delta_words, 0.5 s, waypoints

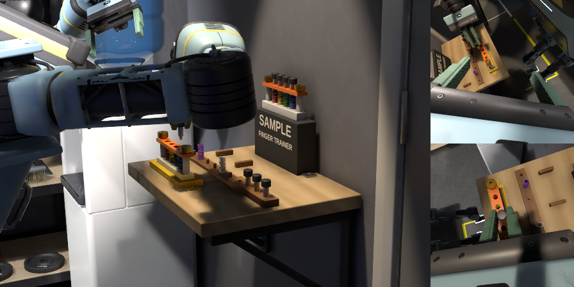R -78 327 1417, -21 80 57, 94 0 34, 16. L -228 183 1614, 14 61 -78, -91 38 14, 110. Camera 443, -1 25 97, 100 2 0

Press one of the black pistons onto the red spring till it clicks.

R left 18 up 6 away 13 ccw 4 close 16 L right 0
